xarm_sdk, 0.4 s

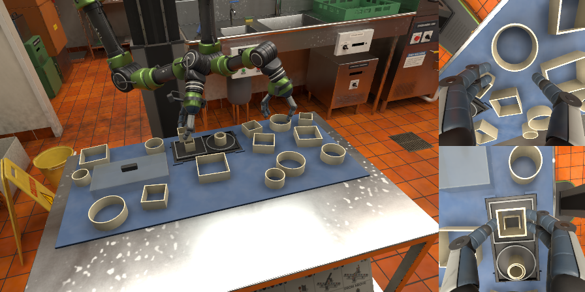R 440 35 93, 0 -35 -94, -100 0 0, 40, tips 0 -29 145, 12 28 146, -12 28 146. L 423 397 80, 0 -1 -100, 69 72 -1, 68, tips 0 43 146, 12 -42 147, -12 -42 147. Base. Camera 1277 -9 626, -79 16 -59, 24 97 -6
right.set_servo_cartesian([440.5, 34.8, 93.4, -179.8, -20.6, -89.8])
right.set_gripper_position(271)
right.move_thumb(0.0, -29.0, 145.0)
right.move_index(11.5, 28.3, 146.3)
right.move_middle(-11.5, 28.2, 146.3)
left.set_servo_cartesian([422.9, 397.0, 80.2, -179.4, 0.5, 136.4])
left.set_gripper_position(456)
left.move_thumb(0.0, 43.0, 145.8)
left.move_index(11.5, -41.7, 146.8)
left.move_middle(-11.5, -41.7, 146.7)
base.move(0.0, 0.0, 0.0)

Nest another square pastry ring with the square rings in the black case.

right.set_servo_cartesian([441.8, 47.3, 92.0, -179.8, -20.2, -89.8])
right.set_gripper_position(171)
right.move_thumb(0.0, -23.7, 143.9)
right.move_index(11.5, 24.4, 145.3)
right.move_middle(-11.5, 23.6, 145.2)
left.set_servo_cartesian([410.7, 521.7, 72.2, -180.1, 0.0, 150.5])
left.set_gripper_position(457)
left.move_thumb(0.0, 43.3, 145.8)
left.move_index(11.5, -41.5, 146.8)
base.move(0.1, 0.1, 0.0)
